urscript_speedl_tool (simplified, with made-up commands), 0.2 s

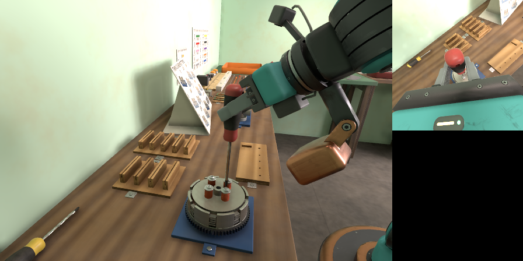R 65 123 379, -56 61 56, 71 0 71, 33. Camera 371, 0 39 92, 100 -1 0

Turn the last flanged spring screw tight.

speedl(in_tool([0.045, 0.061, 0.018, 0.52, 0.01, -0.37]), a=5)
rq_move(255)
